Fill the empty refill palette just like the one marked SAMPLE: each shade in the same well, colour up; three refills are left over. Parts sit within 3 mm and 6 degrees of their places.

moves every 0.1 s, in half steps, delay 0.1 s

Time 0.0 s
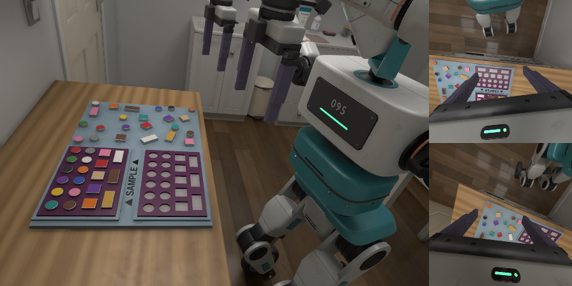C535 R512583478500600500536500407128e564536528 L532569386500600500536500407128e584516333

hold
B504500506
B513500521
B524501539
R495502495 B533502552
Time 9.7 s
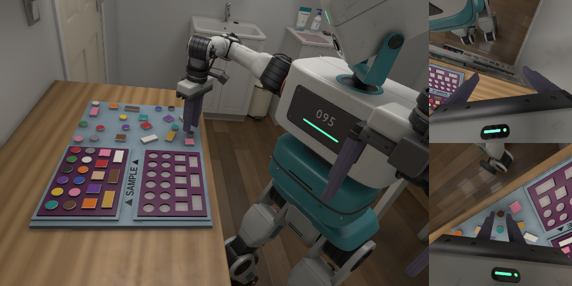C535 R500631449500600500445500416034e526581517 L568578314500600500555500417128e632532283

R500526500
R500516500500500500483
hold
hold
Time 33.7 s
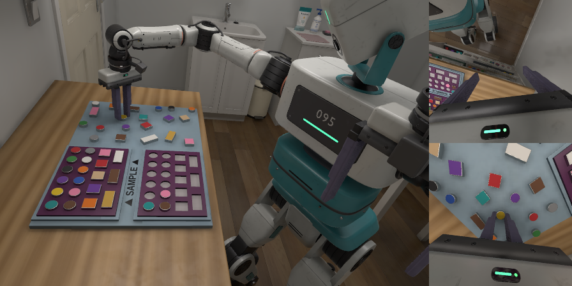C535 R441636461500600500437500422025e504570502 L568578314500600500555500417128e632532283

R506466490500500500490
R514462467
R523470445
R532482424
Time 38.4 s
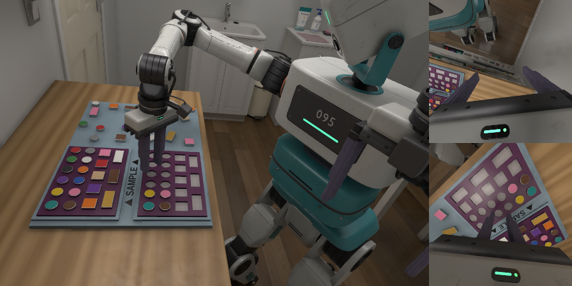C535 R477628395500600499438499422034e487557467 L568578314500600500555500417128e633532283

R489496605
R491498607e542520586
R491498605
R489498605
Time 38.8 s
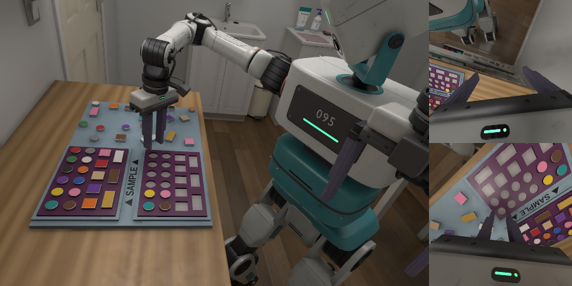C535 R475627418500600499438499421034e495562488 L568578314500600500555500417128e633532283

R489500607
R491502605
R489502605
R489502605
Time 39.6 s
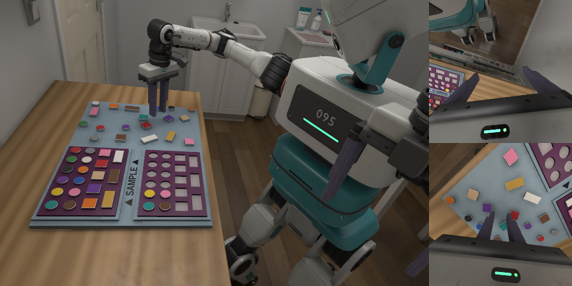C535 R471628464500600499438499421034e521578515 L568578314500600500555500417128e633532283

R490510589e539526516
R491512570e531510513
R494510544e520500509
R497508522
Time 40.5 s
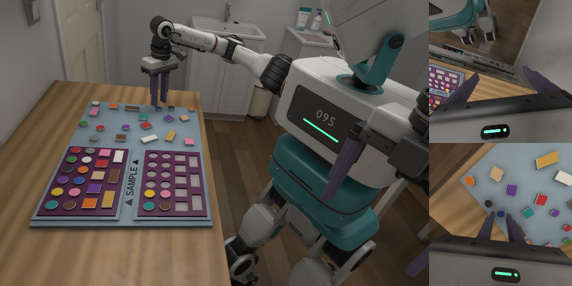C535 R469631484500600500438500422034e532584519 L568578314500600500555500417128e632532283

R500530498
R500526500
R500516500500500500483
hold
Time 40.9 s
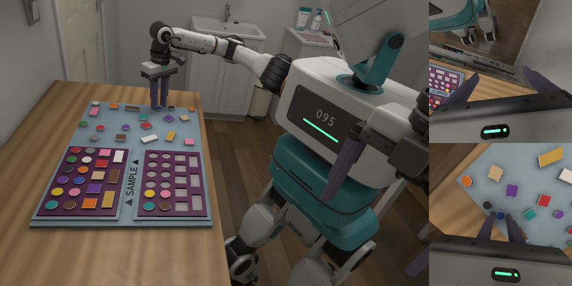C535 R469635483500600500437500422034e533584520 L568578314500600500555500417128e632532283

hold
hold
hold
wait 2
R500482496
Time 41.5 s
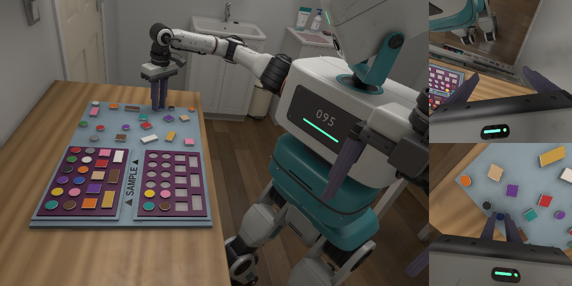C535 R469636483500600500437500422025e533584520 L568578314500600500555500417128e632532283

R501466488
R508464464500498500500
R513470437
R518480413
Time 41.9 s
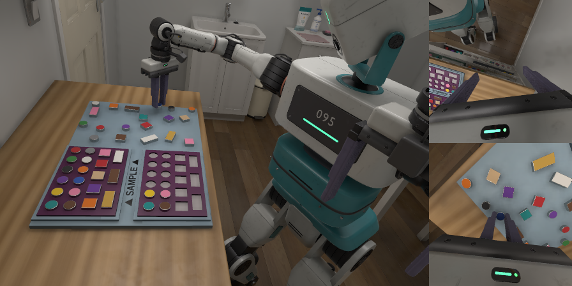C535 R469631481500600500437500422025e531582519 L568578314500600500555500417128e632532283

R521490399
R521496395
R521498395
R521498393
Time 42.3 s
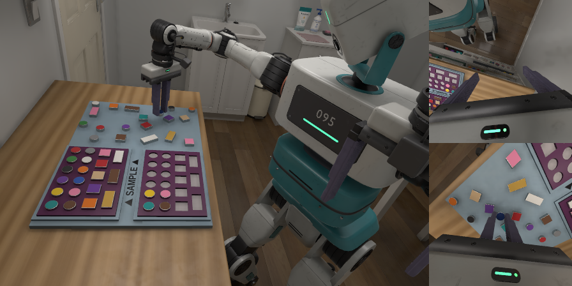C535 R473628459500600501438500422025e521577515 L568578314500600500555500417128e632532283

R521498393
R521498393e439466447
R521500395e439460437
R521500395
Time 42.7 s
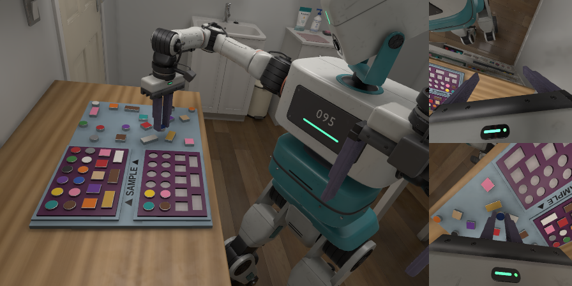C535 R478627436500600501438501422025e507570504 L568578314500600500555500417128e632531283

R521502393
R521504393
R521504395
R521504395e459474404
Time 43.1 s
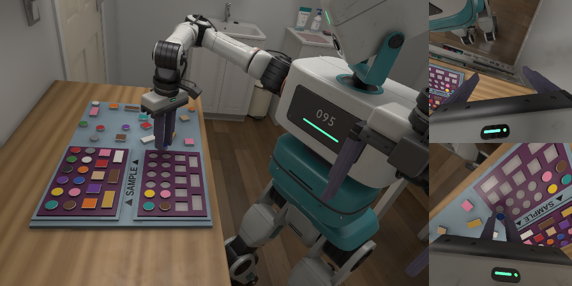C535 R483628413500600501438501422025e494563486 L568578314500600500555500417128e632531283

R519504395e467474403
R516508411
R513514431
R506518458
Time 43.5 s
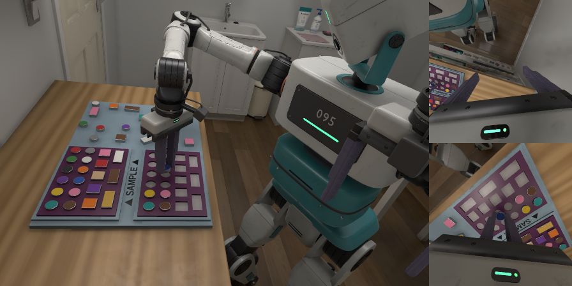C535 R487629393500600501438501422025e487558466 L568578314500600500555500417128e632531283

R503520482
R502514494
hold
hold
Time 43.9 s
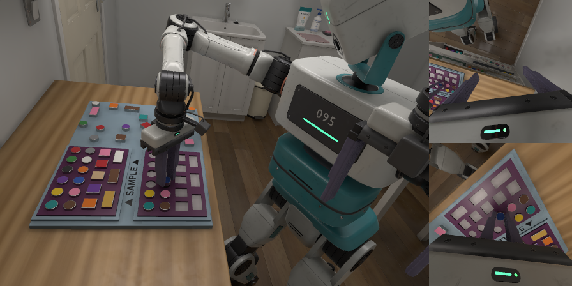C535 R488633385500600500438500422025e485559460 L568578314500600500555500417128e632531283

hold
R498508502
R498516502
R500512500
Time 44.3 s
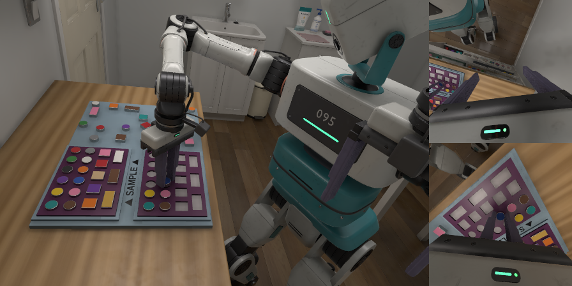C535 R488633385500600500438500422025e485559460 L568578314500600500555500417128e633531283

hold
hold
R500500500
R500500500500500500510
R500500500500500500506
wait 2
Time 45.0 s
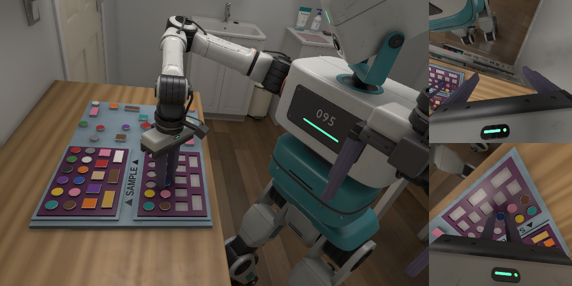C535 R488635385500600500438500422025e485560460 L568578314500600500555500417128e633531283

hold
hold
hold
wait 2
R500484500
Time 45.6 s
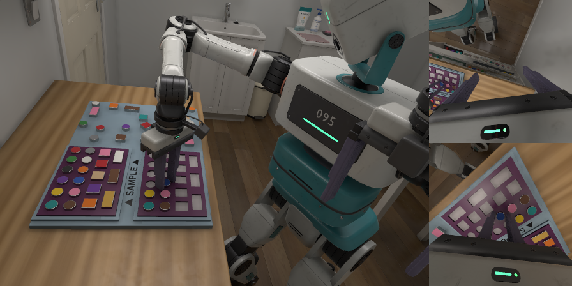C535 R488635385500600500438500422031e485560460 L568578314500600500555500417128e633531283

R496468504500500500503
R481468527
R466478552
R453486570e517502567
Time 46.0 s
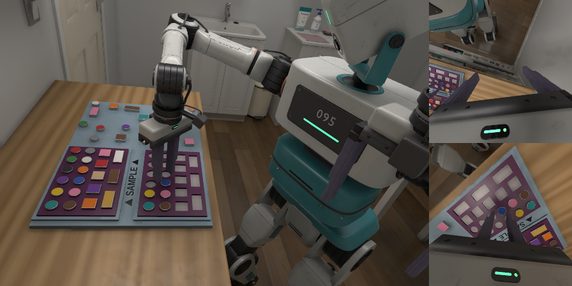C535 R486629389500600500438500422034e486558463 L568578314500600500555500417128e633531283

R446490581e521508571
R442494587e526514575
R442496587e527516569
R442498587e527516559
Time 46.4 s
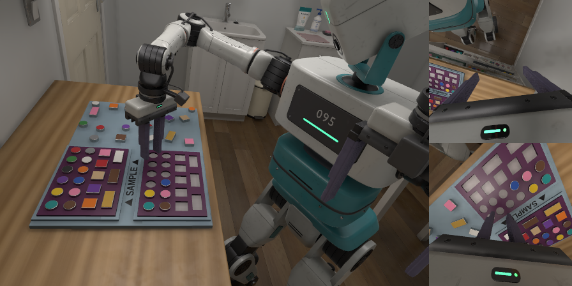C535 R474627407500600499438499422034e490561479 L568578314500600500555500417128e633532283

R442500587e527518553
R442502587e526516547
R442504587
R440504587
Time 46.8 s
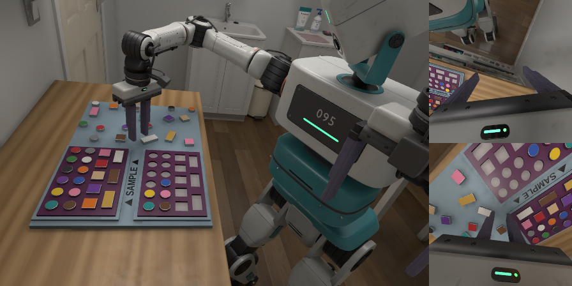C535 R461627426500600499438500422034e496564491 L568578314500600500555500417128e633531283

R442506585
R451510572
R463514556
R476512535
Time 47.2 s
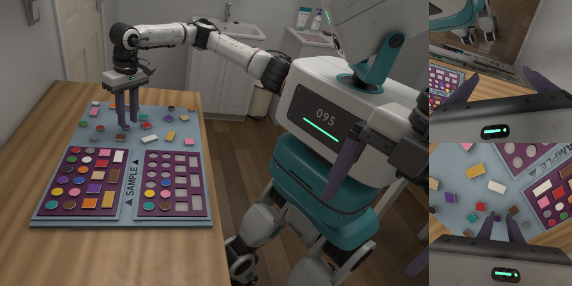C535 R450629443500600499438500422034e501568497 L568578314500600500555500417128e633531283

R487510519
R494506506
R498502502
hold
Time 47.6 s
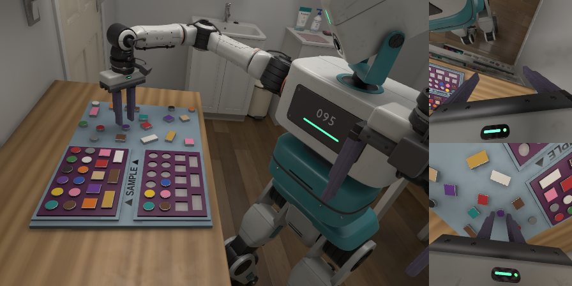C535 R447631447500600500438500422034e502569498 L568578314500600500555500417128e633531283

hold
R500514500500502500500
R502528500
R502528502
R500516500500500500483
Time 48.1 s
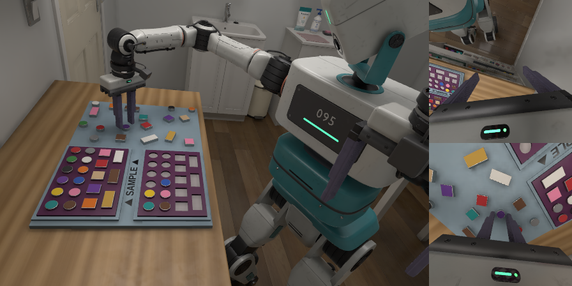C535 R447634447500600500437500422034e502569498 L568578314500600500555500417128e633531283

hold
hold
R500500500
hold
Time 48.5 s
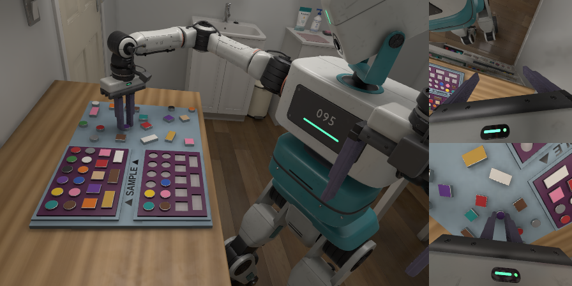C535 R447636447500600500437500422025e502570498 L568578314500600500555500417128e633531283

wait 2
R500500500500498500490
hold
R500500500500500500500
hold
R502490498
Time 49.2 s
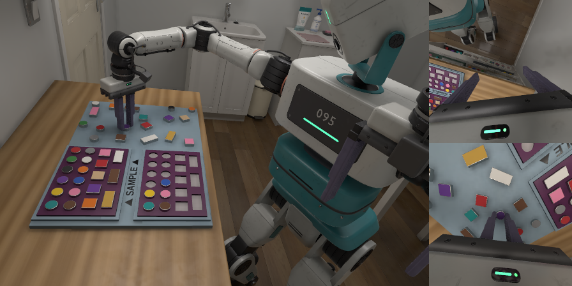C535 R447636447500600500438500422025e502570498 L568578314500600500555500417128e633531283

R502474496
R509464482
R520466459
R531474436e485480479
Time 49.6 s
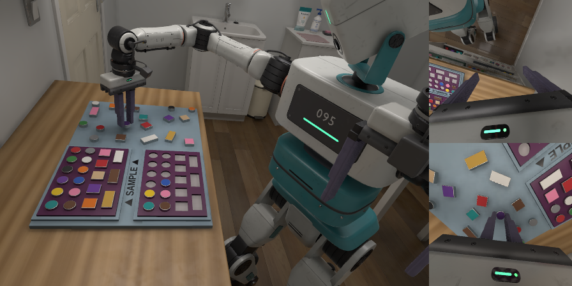C535 R448633446500600500438500422024e501569498 L568578314500600500555500417128e633531283

R540484420
R544492414
R544496414
R542498412
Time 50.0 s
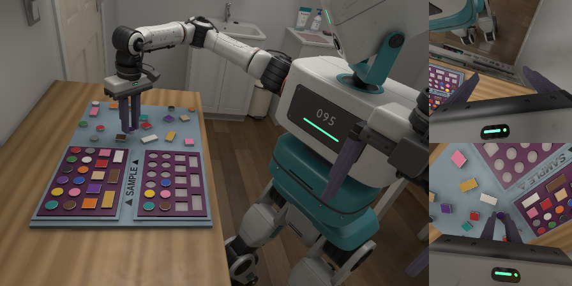C535 R456628429500600501438500422024e497565492 L568578314500600500555500417128e632531283

R544500412
R544502412e475480445
R544502412
R544502414
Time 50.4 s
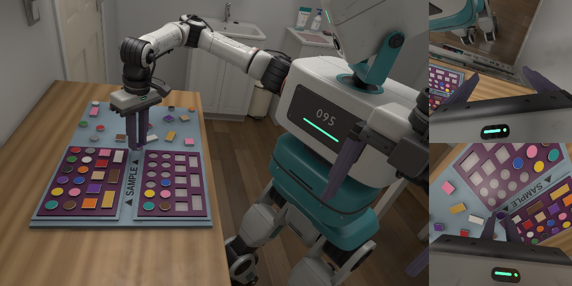C535 R464627412500600501438500422024e491562480 L568578314500600500555500417128e632531283

R544506414
R540508420
R533510432
R522516455
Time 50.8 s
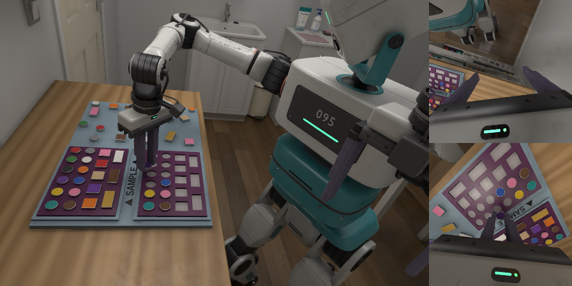C535 R475629391500600501438501422024e486559465 L568578314500600500555500417128e632532283

R511522477e497498482
R504520492e500498496
Re500500500
hold
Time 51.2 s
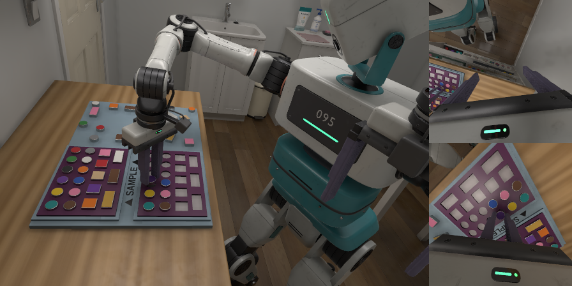C535 R478632385500600500438500422024e485559459 L568578314500600500555500417128e632532283

hold
R500500500
R500504500
R500512500
R500514500
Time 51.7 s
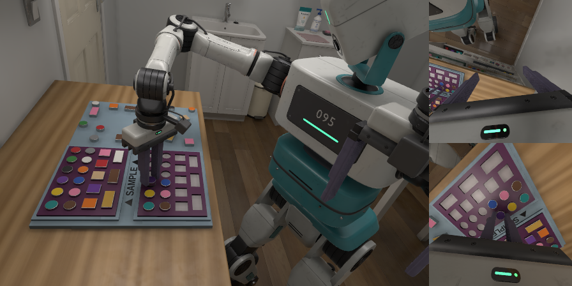C535 R478633385500600500438500422024e485559459 L568578314500600500555500417128e632532283

hold
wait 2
R500500500500500500510
R500500500500500500506
hold
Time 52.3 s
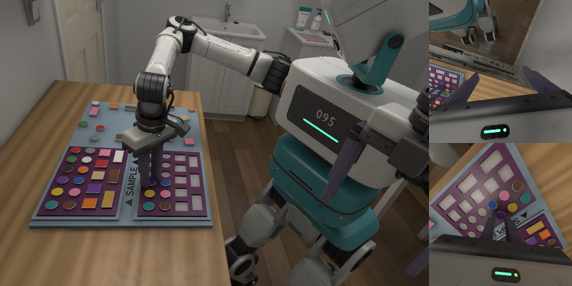C535 R478635385500600500438500422024e485560459 L568578314500600500555500417128e632532283

hold
hold
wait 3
R500484500
R500468504500500500504
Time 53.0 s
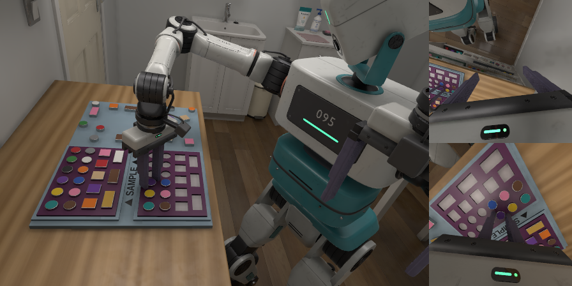C535 R478635385500600500438500422030e485560459 L568578314500600500555500417128e632532283

R505468530
R513478559
R516488585
R519494597
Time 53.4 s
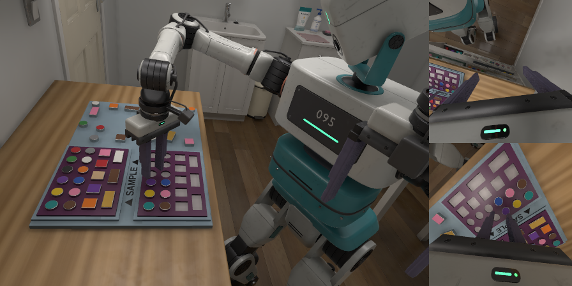C535 R479629391500600500438500422034e486558466 L568578314500600500555500417128e632532283

R521496601
R521496601
R521496603
R521498603
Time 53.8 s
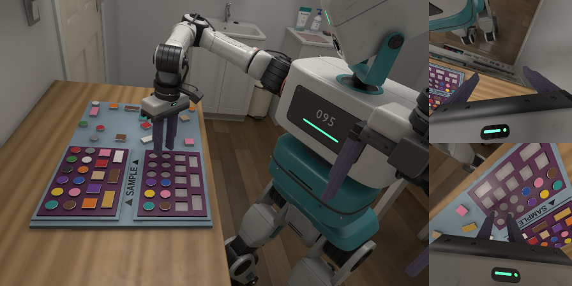C535 R484628413499600499438499422034e495563487 L568578314500600500555500417128e633532283

R521498603
R521500603
R521500603
R521500601
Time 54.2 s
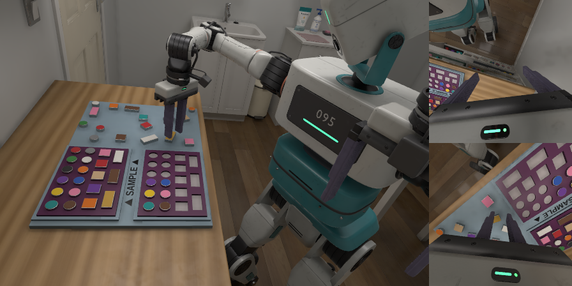C535 R488627435499600499438499422034e510572507 L568578314500600500555500417128e633532283

R519502601
R519504603
R521504603
R521504603e606514533
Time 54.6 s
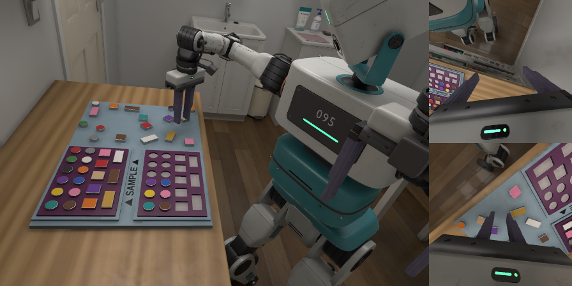C535 R493628457500600499438499422034e530582519 L568578314500600500555500417128e633532283

R521504603e607486527
R521506601e607470521
R516508587e587464510
R511510570e568462505
